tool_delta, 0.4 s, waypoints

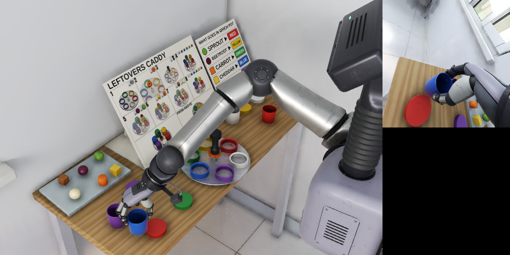R -145 878 748, 0 100 0, -98 0 -21, 43, tips 12 12 104, 20 67 105, 5 66 105, -8 34 51. Base. Camera 950, 0 61 79, 100 0 0

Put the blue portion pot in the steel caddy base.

R430421487500500518485t503533490i498480496m500483495r500501498 B500500500
